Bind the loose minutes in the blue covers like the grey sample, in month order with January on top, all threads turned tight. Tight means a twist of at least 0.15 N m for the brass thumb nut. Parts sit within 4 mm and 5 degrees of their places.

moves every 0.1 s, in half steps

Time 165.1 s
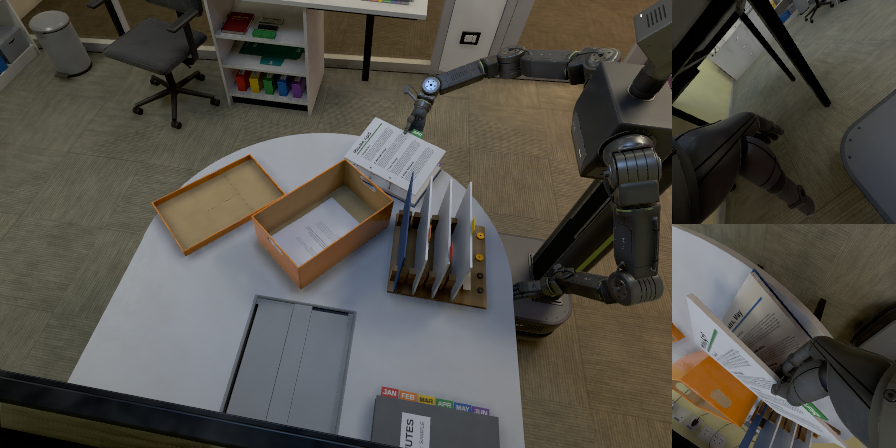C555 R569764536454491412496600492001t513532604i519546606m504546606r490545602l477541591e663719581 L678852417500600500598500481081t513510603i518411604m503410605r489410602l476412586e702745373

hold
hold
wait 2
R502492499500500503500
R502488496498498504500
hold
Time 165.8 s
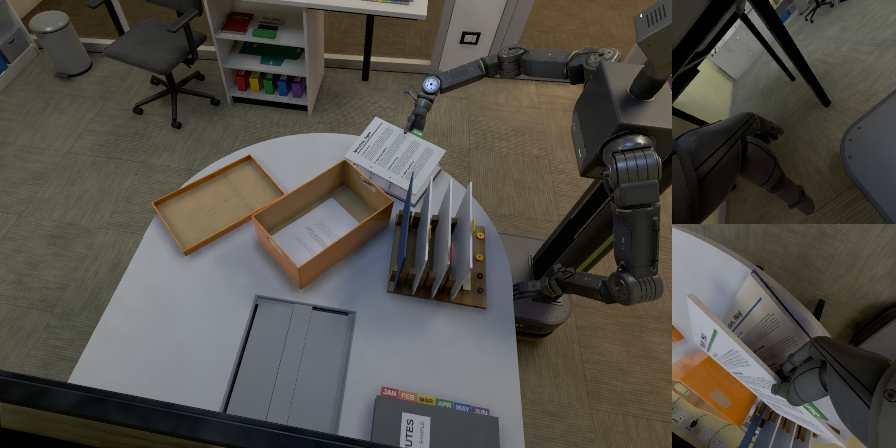C555 R569763536454492412496600493001t513532604i519546606m504546606r490545602l477541591e663719582 L678852417500600500598500481081t513510603i518411604m503410605r489410602l476412586e702745373

hold
hold
R502496499
hold
hold
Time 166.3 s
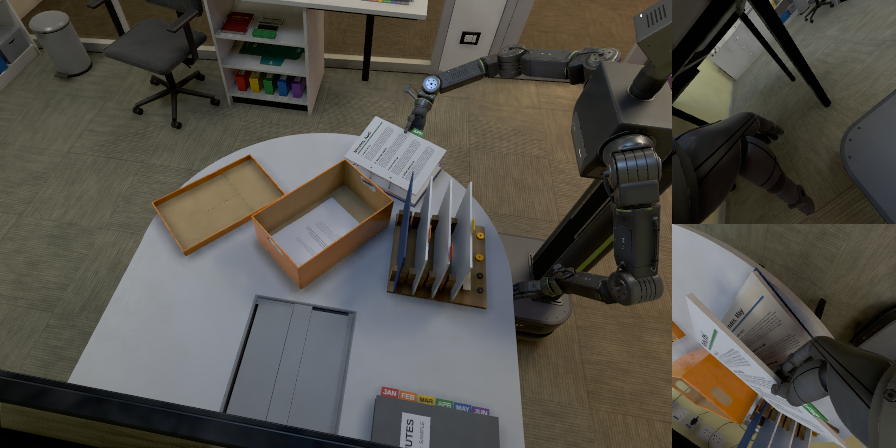C555 R569763536455491411495600492001t513532604i519546606m504546606r490545602l477541591e663719582 L678852417500600500598500481081t513510603i518411604m503410605r489410602l476412586e702745373

R500500500492500503500
R499504498491498505500
R499506498492498503500
R499504498497498500500t505531482m500495498
R502502499502500499500
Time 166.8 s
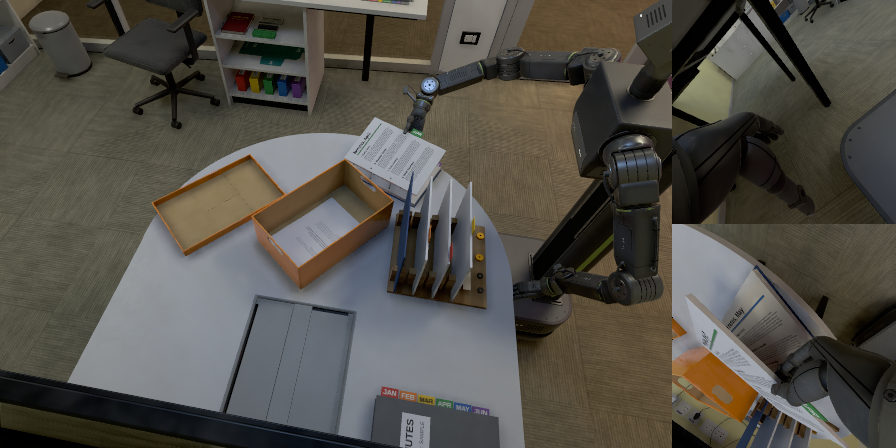C555 R569764536456488411495599489001t513532604i519546606m504546606r490545602l477541591e662720580 L678852417500600500598500481081t513510603i518411604m503410605r489410602l476412586e702745373

R502498499503500498500
R503498500503500498500
R504498502
R505498504502500499500
R505496504502500499500
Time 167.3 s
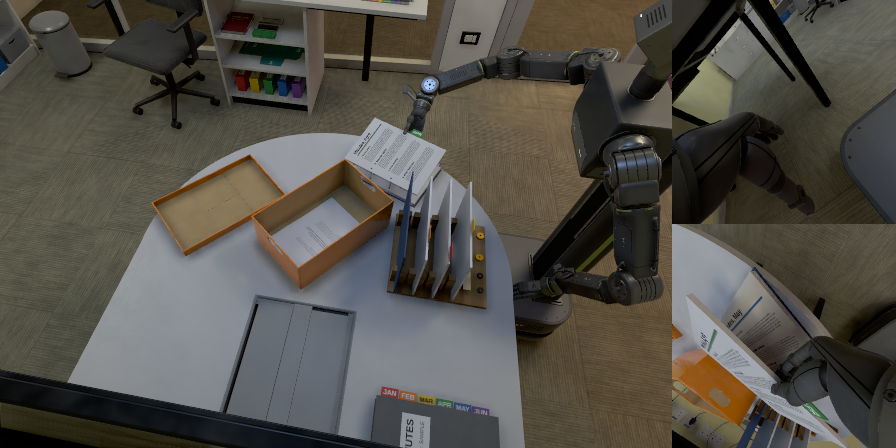C555 R569764536455491411496600492001t514532604i519546606m504546606r490545602l477541591e662720581 L678852417500600500598500481081t513510603i518411604m503410605r489410602l476412586e702745373

R505496504
hold
R504496502500500500500
hold
hold
